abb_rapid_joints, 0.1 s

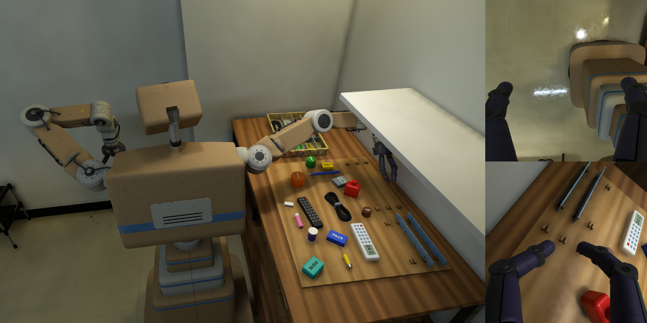R joints -43 122 -67 40 -60 71 -78, -34 -795 113, -73 -4 -68, -37 86 35, 26, tips 0 -22 146, 0 21 146. L joints 132 46 -99 136 -84 28 -90, 304 270 26, 0 0 -100, 0 -100 0, 126, tips 0 75 146, 0 -74 147. Torso joints 276. Base. Camera -833 -64 882, 78 -15 -60, -18 -98 1
T_ROB_R: MoveAbsJ [-43.4,121.7,-66.8,40.3,-60.5,71.0,-77.5], vmax, fine, tool0;
T_ROB_R: g_MoveTo 25.9;
T_ROB_R: Set_thumb [0.0,-21.6,145.6];
T_ROB_R: Set_index [0.0,20.9,146.4];
T_ROB_L: MoveAbsJ [131.7,45.6,-99.1,135.8,-83.6,27.8,-90.0], vmax, fine, tool0;
T_ROB_L: g_MoveTo 126.1;
T_ROB_L: Set_thumb [0.0,74.6,146.0];
T_ROB_L: Set_index [0.0,-74.0,146.6];
Set_torso [276.2];
Set_base [0.0,0.0,0.0];

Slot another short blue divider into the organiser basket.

T_ROB_R: MoveAbsJ [-44.5,122.0,-66.5,40.2,-60.2,71.6,-77.1], vmax, fine, tool0;
T_ROB_R: Set_thumb [0.0,-21.7,145.6];
T_ROB_R: Set_index [0.0,21.0,146.4];
T_ROB_L: MoveAbsJ [131.3,45.4,-99.5,134.8,-83.7,27.4,-90.8], vmax, fine, tool0;
Set_base [-29.2,0.2,0.0];
